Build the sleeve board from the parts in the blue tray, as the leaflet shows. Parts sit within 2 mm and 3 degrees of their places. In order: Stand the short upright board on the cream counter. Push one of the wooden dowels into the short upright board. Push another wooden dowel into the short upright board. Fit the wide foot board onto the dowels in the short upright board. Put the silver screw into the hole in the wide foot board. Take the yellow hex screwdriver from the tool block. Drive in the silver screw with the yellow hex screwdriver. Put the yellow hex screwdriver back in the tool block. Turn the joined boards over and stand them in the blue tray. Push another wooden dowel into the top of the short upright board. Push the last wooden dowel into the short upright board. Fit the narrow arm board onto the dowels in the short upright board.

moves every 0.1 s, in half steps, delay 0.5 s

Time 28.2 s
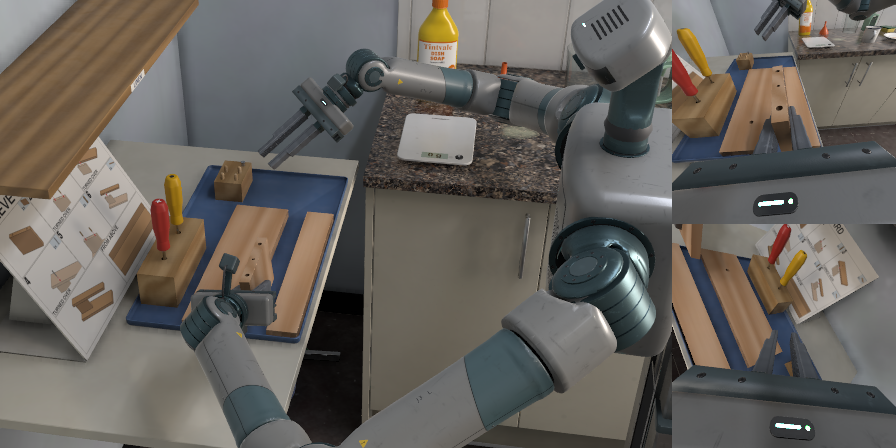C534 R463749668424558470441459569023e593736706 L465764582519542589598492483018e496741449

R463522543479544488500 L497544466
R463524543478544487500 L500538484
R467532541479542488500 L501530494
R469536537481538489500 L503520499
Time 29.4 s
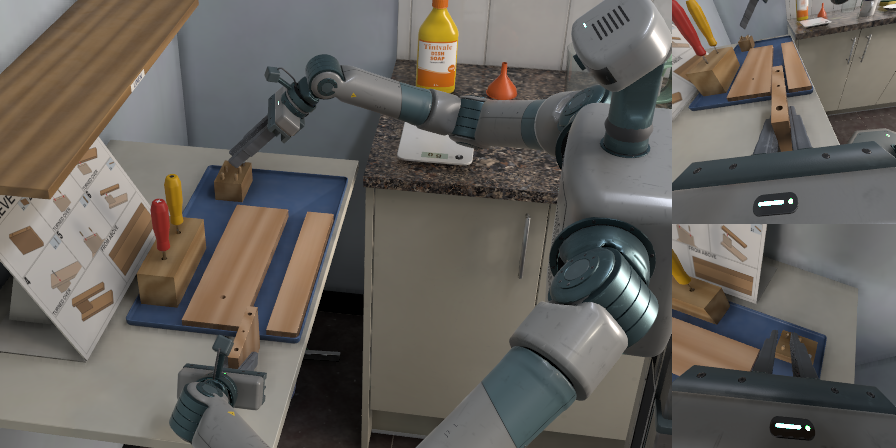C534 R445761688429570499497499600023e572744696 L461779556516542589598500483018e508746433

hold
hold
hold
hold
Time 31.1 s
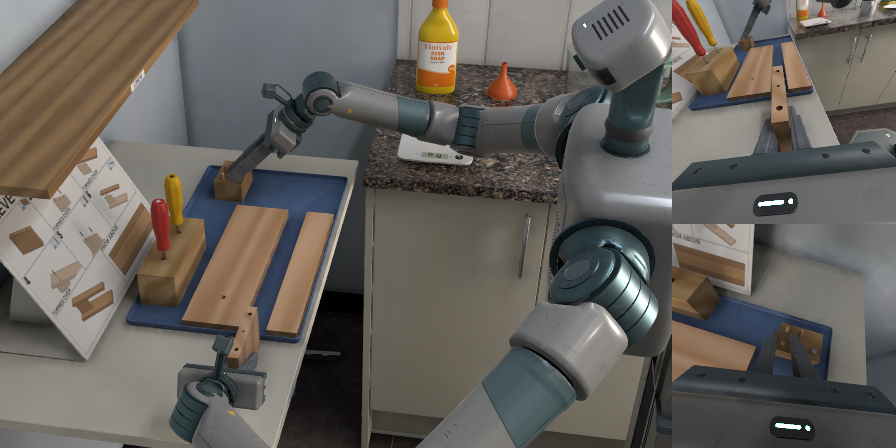C534 R444770689429571500500500600023e573747695 L461779556516542589598500483018e508746433

hold
hold
hold
hold
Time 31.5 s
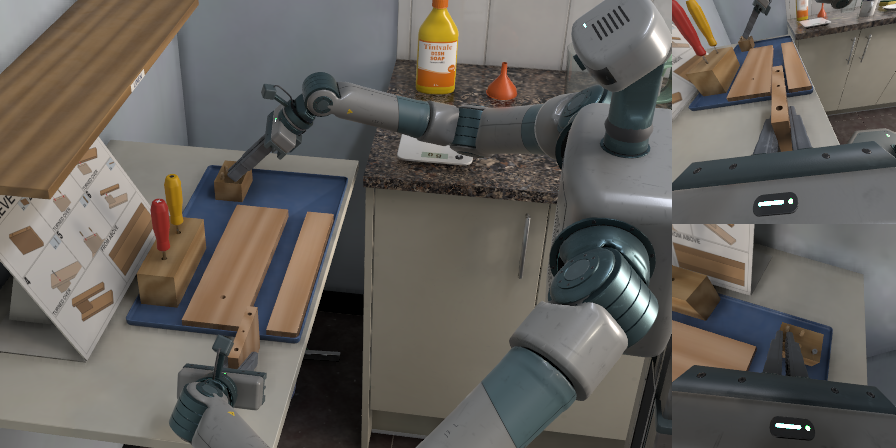C534 R444771689429571500500500600006e573748695 L461779556516542589598500483018e508746433

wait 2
R502482501
R501462498
R502442485500498500500
R504432465
R506436434500496500500
R508444405500494500500e470502484
R508454380500492500500
R512462365500490500500
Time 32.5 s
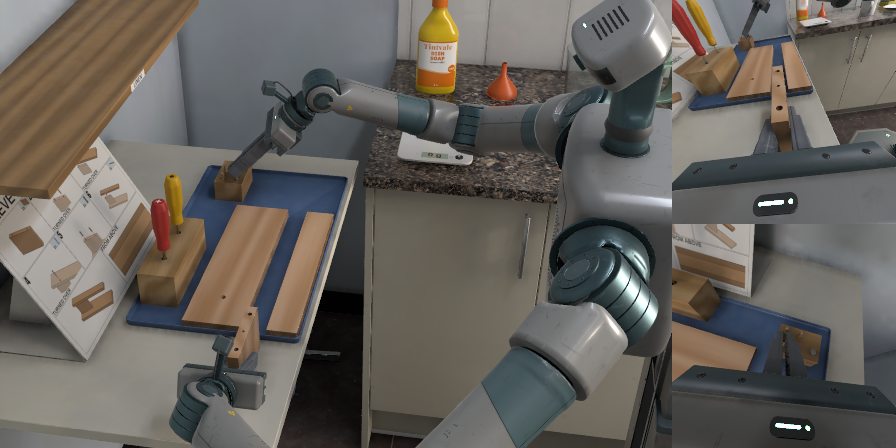C534 R444768689429571500500500600006e573747695 L461779556516542589598500483018e508746433

R512468358499490502500
R514476355500490500500
R513486352498490499500
R513492352500490500500
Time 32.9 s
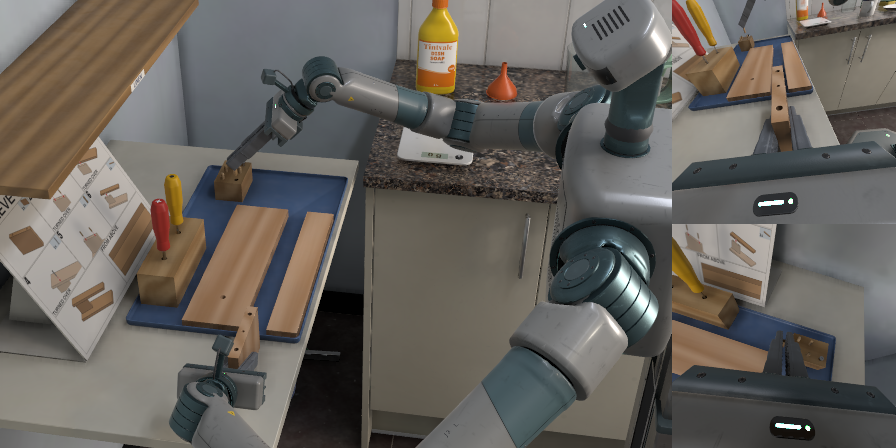C534 R445758678429571499498500600006e569744695 L461779556516542589598500483018e508746433

R513496352500490500500
R513498352500490500500
R513498352498490499500
R513498352498490499500
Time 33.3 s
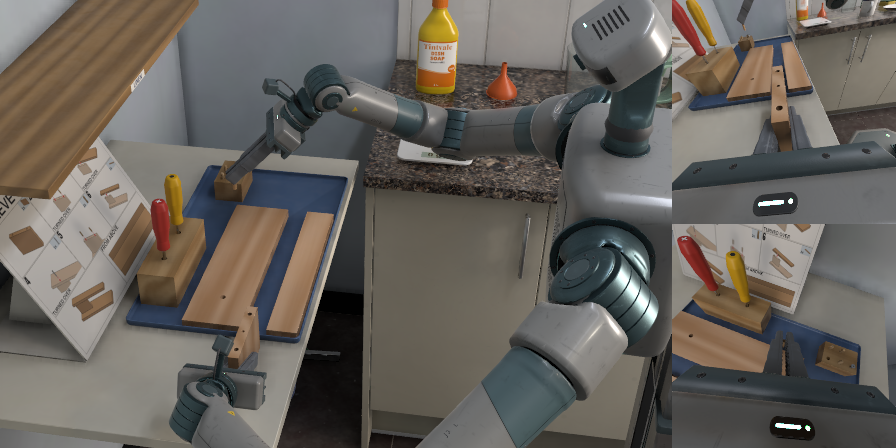C534 R447753655429570495493500600006e563747690 L461779556516542589598500483018e508746433

R513498352498490499500
R513498352499490502500
R513498352500492500500
R513498352500490500500
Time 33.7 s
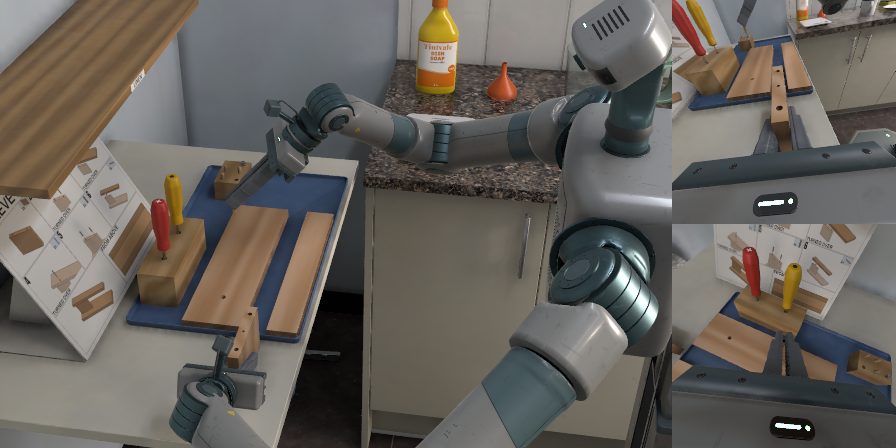C534 R449753631430571491487500599006e554750682 L461779556516542589598500483018e508746433

R513496352500490500500
R512494354500490500500e436486420
R514490355499490502500e435464434
R514488358500492500500e433452437
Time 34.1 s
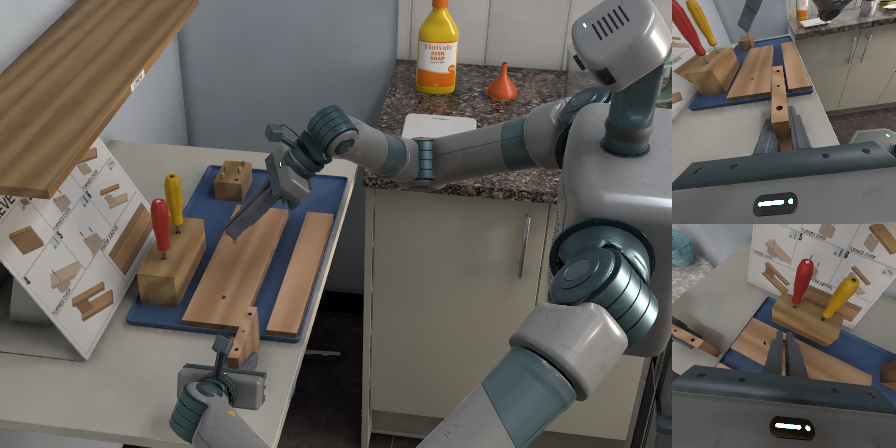C534 R451753607430571487482500598006e544753670 L461779556516542589598500483018e508746433

R514488358498490499500e434446435
R515492360498490499500e438448428
R515498369e447456429
R513508384500492500500e456458437
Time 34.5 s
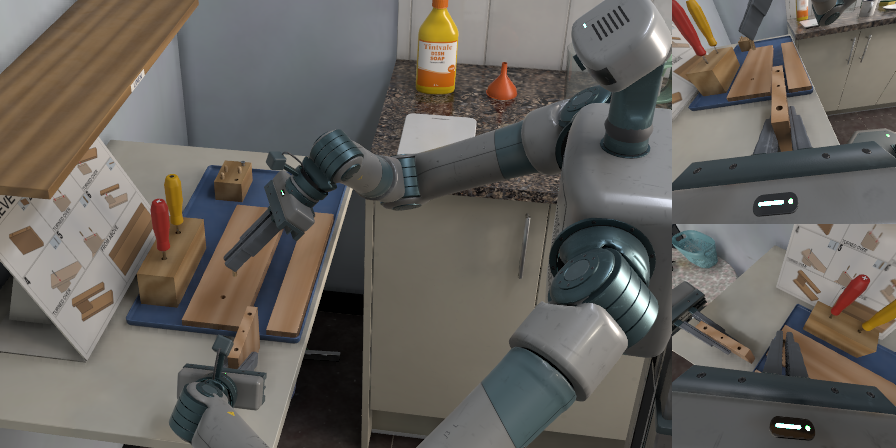C534 R453752585431571484478500597006e533754656 L461779556516542589598500483018e508746433

R510516408e469474449
R507520432500494500500e483490462
R506518459e494502478
hold
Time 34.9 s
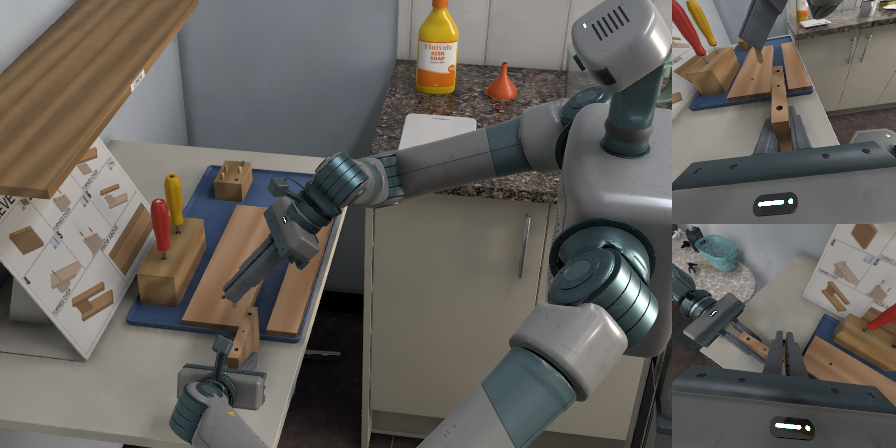C534 R455751559432571480472500596006e522746644 L461779556516542589598500483018e508746433

hold
hold
hold
hold
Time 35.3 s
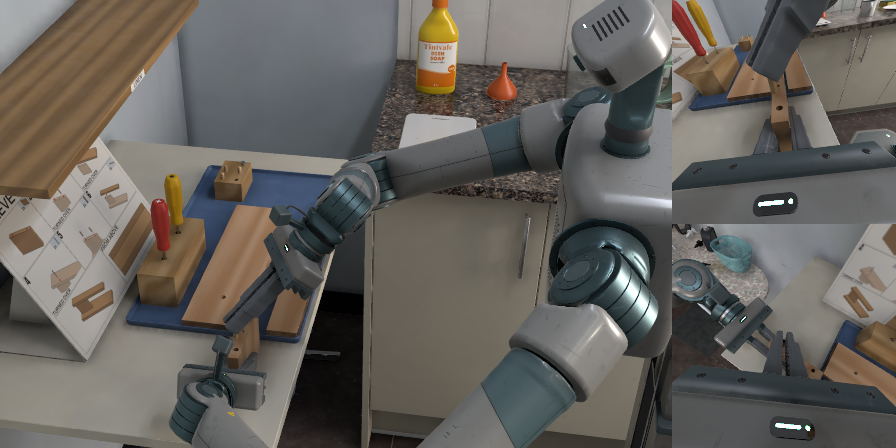C534 R456754544433571479469500595006e516741635 L461779556516542589598500483018e508746433

hold
R502498504
hold
hold
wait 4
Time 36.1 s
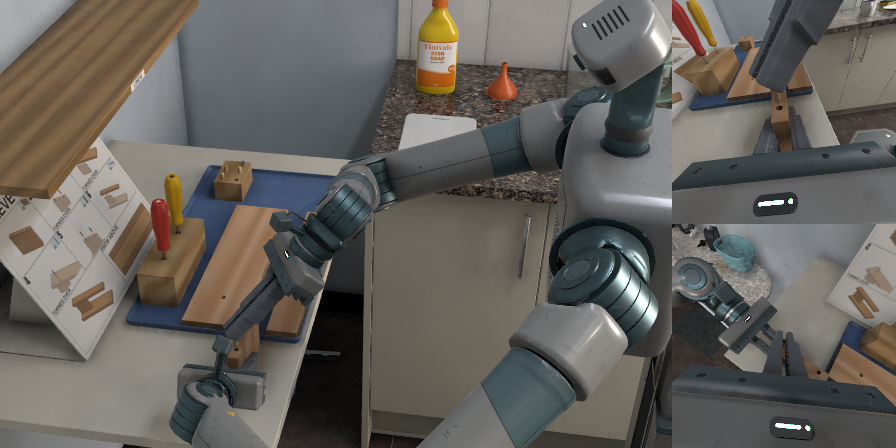C534 R457754542433571478469500595006e516741633 L461779556516542589598500483018e508746433

hold
R502502501497500501500
R502506501
R501510498496500502500
R501512498
R501514498497500501500
R502514501
R502512501
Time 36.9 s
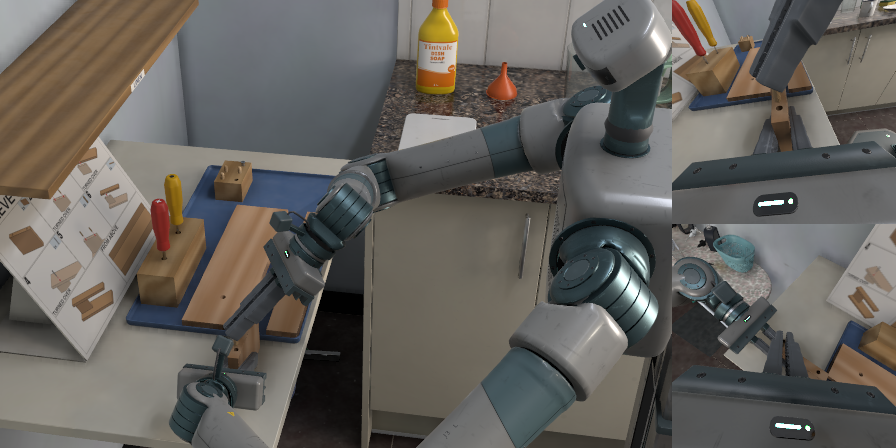C534 R457755542433570477469501595006e516741634 L461779556516542589598500483018e508746433

R502510501
hold
hold
hold
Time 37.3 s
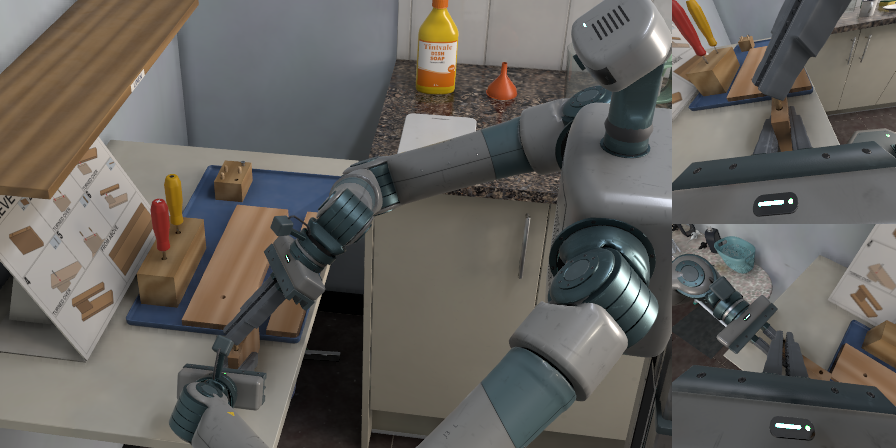C534 R456757542432570476469502595006e517743634 L461779556516542589598500483018e508746433

R502504501500500500510
R502504501500500500509
hold
hold
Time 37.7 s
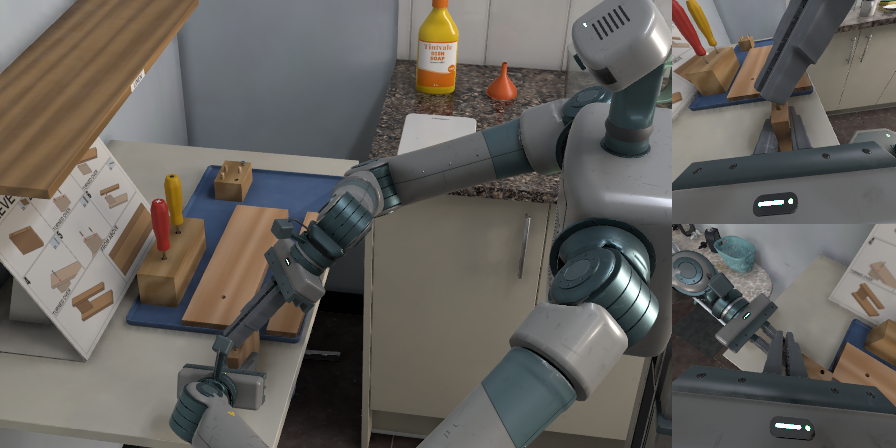C534 R456758542432570476469502595006e518744634 L461779556516542589598500483018e508746433

R503492502
R503482502
R502472501503500499500
R502468501
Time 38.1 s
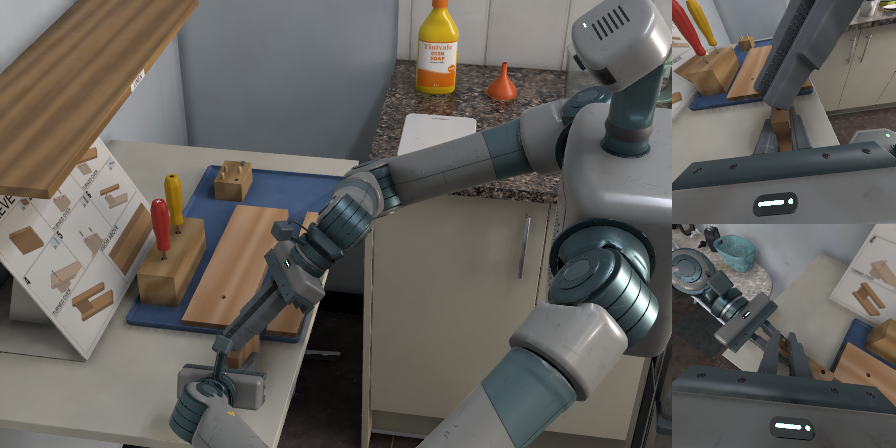C534 R456759542432570476469502595015e518745634 L461779556516542589598500483018e508746433

R502472501503500499500
R503482502503500499500
hold
R502494501
R502496501500500500485
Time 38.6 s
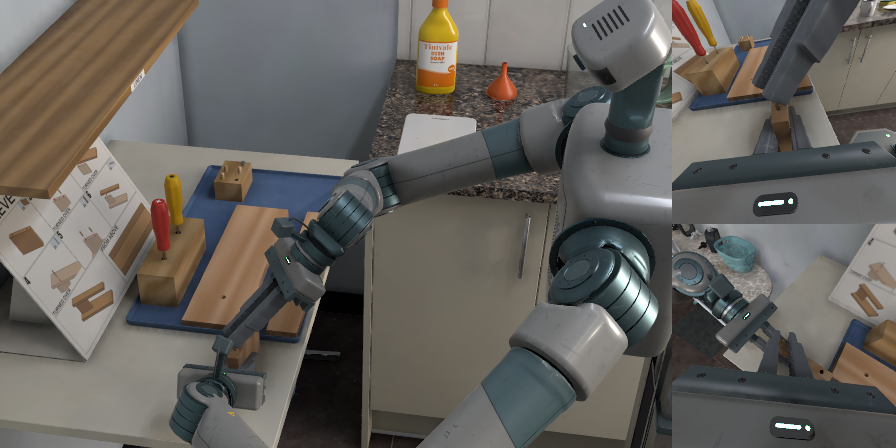C534 R457757542432570477469502595015e517743634 L461779556516542589598500483018e508746433

hold
hold
hold
R502504501
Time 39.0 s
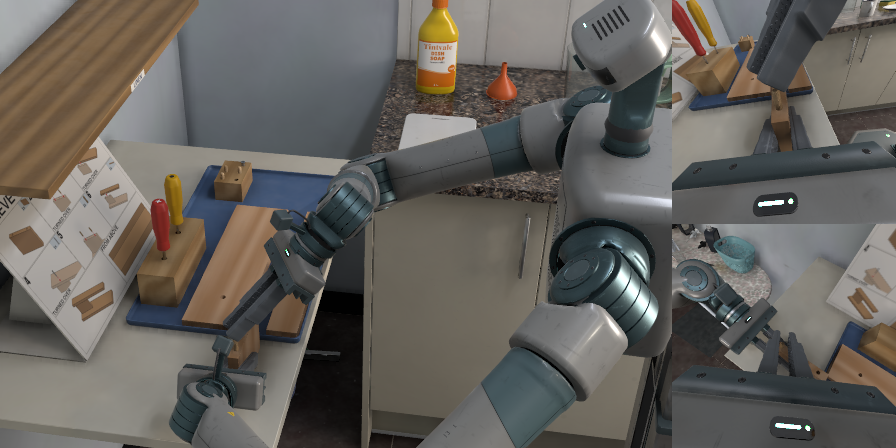C534 R457754542433570478469500595015e516741633 L461779556516542589598500483018e508746433

R502512501
R501522503
R501528503
R502530501
R502538501
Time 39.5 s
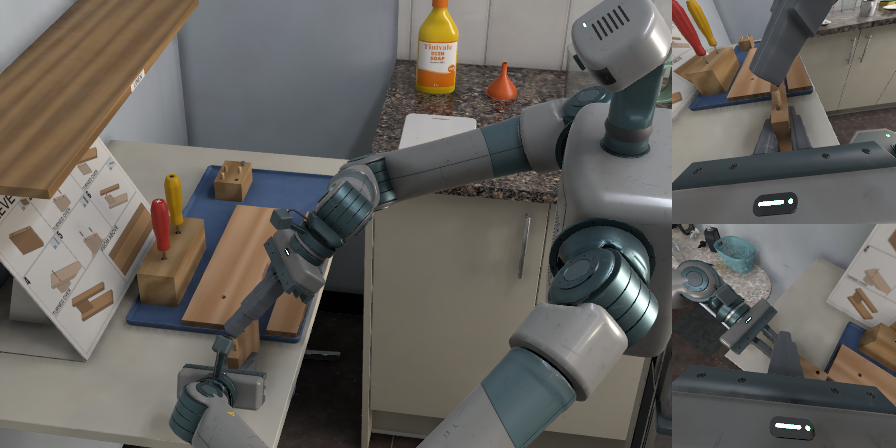C534 R457753542433570478469500595000e516741633 L461779556516542589598500483018e508746433

R502542501
R502544501
R502542501
hold
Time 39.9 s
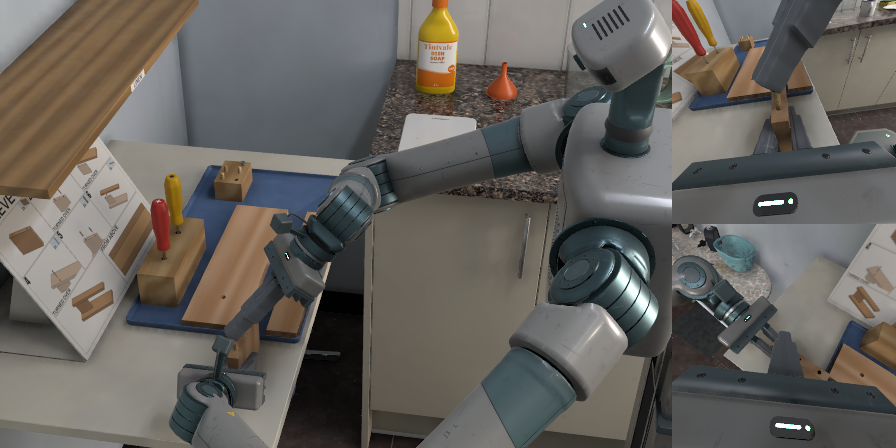C534 R457755542432570478469500595000e516742633 L461779556516542589598500483018e508746433

L503506499
hold
hold
R501518503
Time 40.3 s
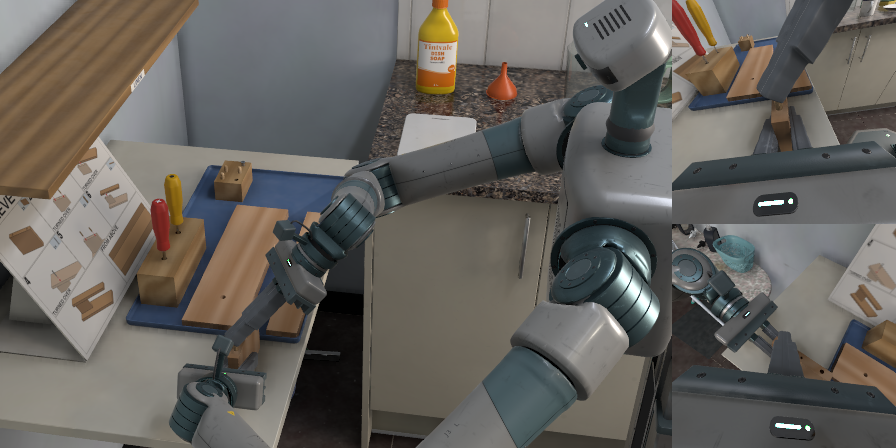C534 R457758542431569477469500595000e518745634 L461779556516542589598500483018e508746433

R499498509
R499480530502502492500
R498464555503504495500
R496456586501506498500
R498466610500506500500
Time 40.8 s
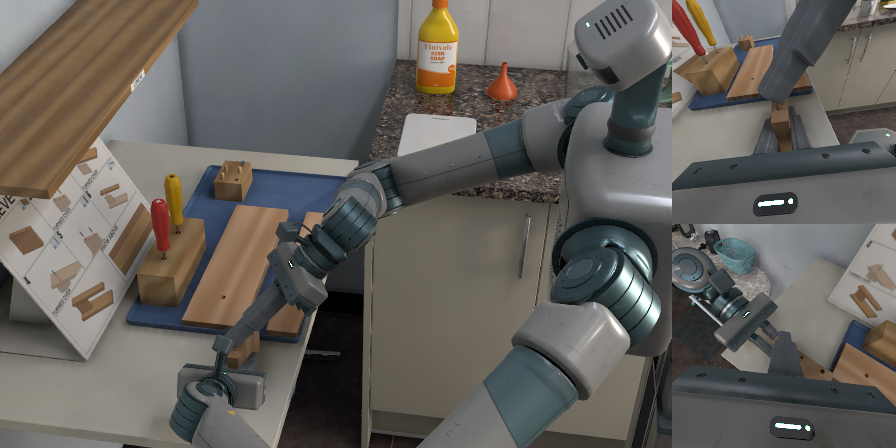C534 R457759542430568477469500595000e518745635 L461779556516542589598500483018e508746434

R495478627500508500500
R494486636500508500510
R493490638500508500508
R495492639500508500505
